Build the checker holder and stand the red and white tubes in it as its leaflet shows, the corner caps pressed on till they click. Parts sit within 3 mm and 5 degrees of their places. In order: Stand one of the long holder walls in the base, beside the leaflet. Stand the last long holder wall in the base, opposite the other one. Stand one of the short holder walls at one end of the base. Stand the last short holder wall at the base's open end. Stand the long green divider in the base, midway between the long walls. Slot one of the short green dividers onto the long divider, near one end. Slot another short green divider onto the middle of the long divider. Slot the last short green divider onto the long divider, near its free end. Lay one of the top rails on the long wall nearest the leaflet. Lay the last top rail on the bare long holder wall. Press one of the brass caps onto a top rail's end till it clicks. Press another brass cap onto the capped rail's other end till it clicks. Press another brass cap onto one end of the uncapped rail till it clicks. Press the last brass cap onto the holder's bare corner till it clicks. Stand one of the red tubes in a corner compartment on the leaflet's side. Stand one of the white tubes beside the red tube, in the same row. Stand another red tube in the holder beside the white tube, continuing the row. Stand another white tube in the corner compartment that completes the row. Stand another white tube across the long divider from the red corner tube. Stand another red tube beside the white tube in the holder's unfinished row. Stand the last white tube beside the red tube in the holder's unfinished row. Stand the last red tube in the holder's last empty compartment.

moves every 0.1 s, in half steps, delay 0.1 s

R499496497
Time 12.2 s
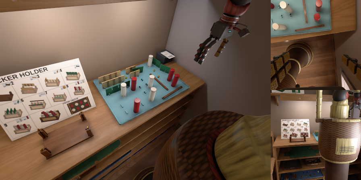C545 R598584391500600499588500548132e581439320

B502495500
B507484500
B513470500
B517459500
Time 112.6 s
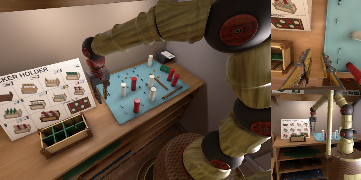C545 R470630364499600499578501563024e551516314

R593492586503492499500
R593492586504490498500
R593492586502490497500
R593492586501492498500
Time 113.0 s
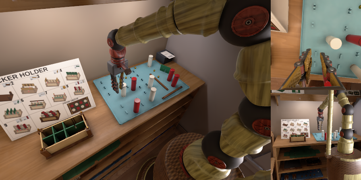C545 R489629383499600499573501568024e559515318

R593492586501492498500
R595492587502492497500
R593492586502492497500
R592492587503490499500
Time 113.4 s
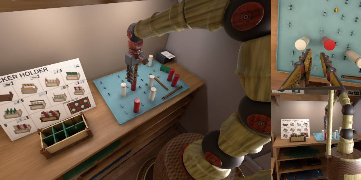C545 R509628402500600499569501572024e564515324

R592492587503490499500
R595492587502492497500
R595494587502492497500
R593498586501490498500
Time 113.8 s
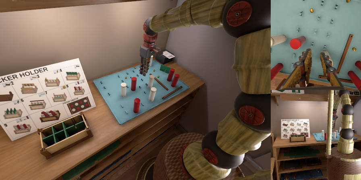C545 R529627421500600499564501577024e569517333

R593502586503490499500
R593506586503492499500
R593510586502492497500
R591516586502492497500
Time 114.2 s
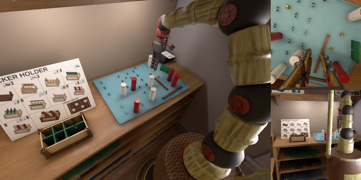C545 R549629440499600499559501581024e573522345

R589522585501492498500
R586526579503494499500
R578528572
R563526558504498498500
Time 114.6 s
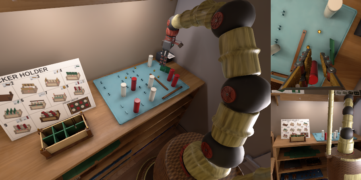C545 R567635458499600499555501583024e579530359

R548522545
R528518528
R513514513
R503506502
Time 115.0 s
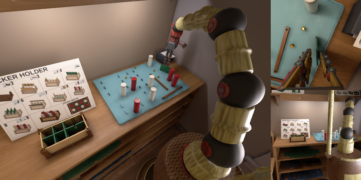C545 R574640465500600499555501584024e582535365

hold
R498496499500500500500
hold
hold
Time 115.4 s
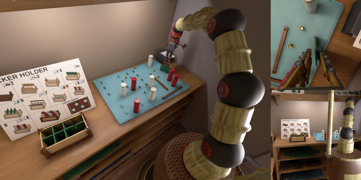C545 R575640465500600499555500584024e582536366

hold
hold
R498496496
R496496495
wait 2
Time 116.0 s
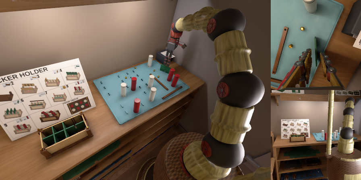C545 R574640465500600500555500584024e582535365

hold
R499512497
R500526500
R499528497
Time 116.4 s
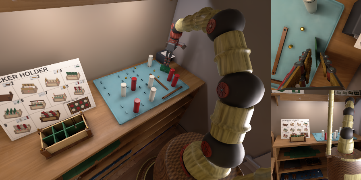C545 R574643465500600499555501584024e581537367

R499518497500500500476
R499506497
R499500497
hold
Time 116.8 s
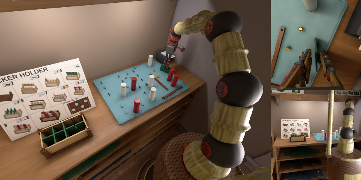C545 R574647465500600499555501584024e581538367

hold
hold
hold
hold
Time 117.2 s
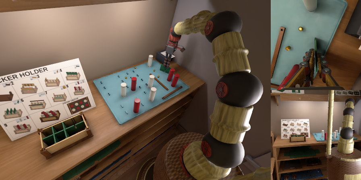C545 R574647465500600499555501584005e581538367

hold
hold
hold
hold
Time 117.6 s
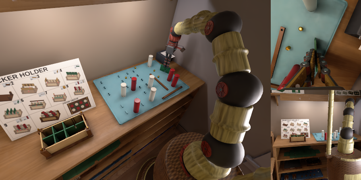C545 R574647465500600499555501584004e581538367

R499492497
R499480497
R498464496
R492456490
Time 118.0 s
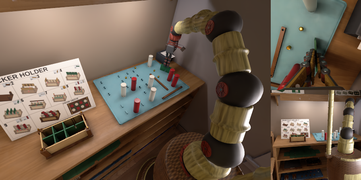C545 R574643465500600499555501584004e581536366

R482454480
R462452459
R443446443500502500500
R429442428500504500500
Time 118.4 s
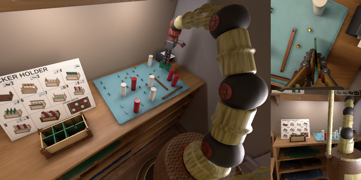C545 R566633457500600500555500583004e579529358

R422440421500506500500
R416444418497508501500
R415448417497508501500
R414456414497508501500
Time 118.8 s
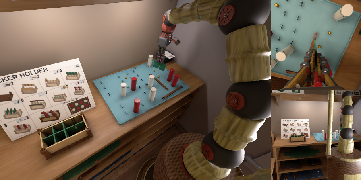C545 R549621440501600501560499580004e574520342

R413462411499510502500
R412470410499510502500
R409478411497510501500
R409486411496510502500
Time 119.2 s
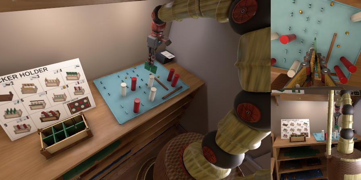C545 R529615420501600501565499576004e570514328

R411490412496508502500
R412494410499508502500
R410496409499510502500
R410498409498510503500
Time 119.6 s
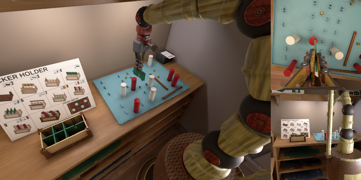C545 R509614401501600501571499571004e567512318

R411498412498508503500
R411498412497508501500
R410498409497510501500
R409498411498510503500
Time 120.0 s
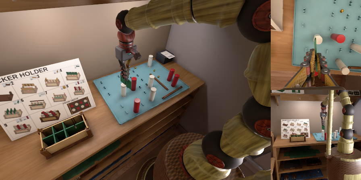C545 R489614381501600501575499566004e563512313

R411498412498508503500
R412500410498508503500
R409504411499510502500
R409506411499510502500
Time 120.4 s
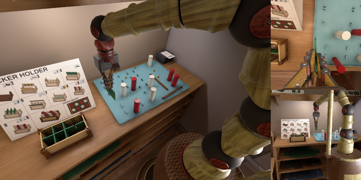C545 R470615361501600501580499561004e556513310

R409508411498510503500
R412510410498508503500
R412512413499508502500
R415518417497506501500
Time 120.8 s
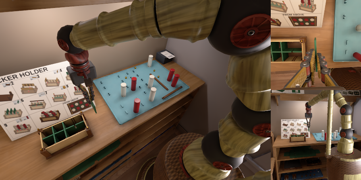C545 R450618342501600501583499555004e544516307

R422524423496504502500
R441530439498502503500
R458532457
R477530477
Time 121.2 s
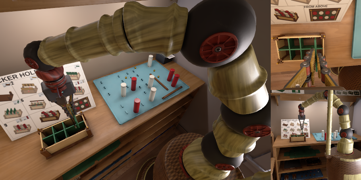C545 R436624328500600500584500554004e534521304

R492524490
R501512498
R503500499
hold
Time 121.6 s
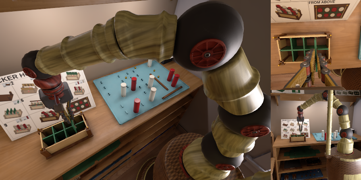C545 R435628327500600500584500554004e532522304

hold
hold
hold
R504496500
R506496501
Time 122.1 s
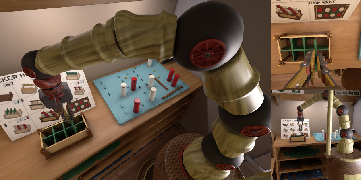C545 R435628327500600500584500554004e532522304

hold
hold
hold
R503498499
R503500502500502500500
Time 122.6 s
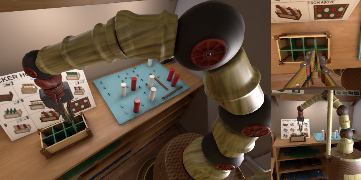C545 R435628327500600500584500554004e532522304

R503502502
R503502502
R503502499
R503504499
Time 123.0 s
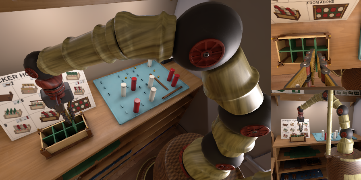C545 R435629328500600500585500553004e532522305

R503504499
hold
hold
hold
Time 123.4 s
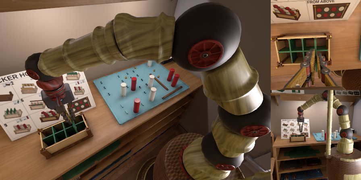C545 R435630328500600499585501553004e532523305

hold
hold
R505494499
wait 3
R503498499
R503504499
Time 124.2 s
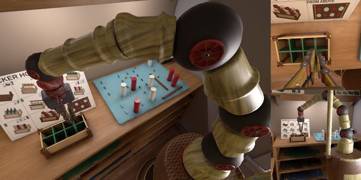C545 R436630328500600499585501553004e532522305

R503508499
R503508499
R503508499
R504508500
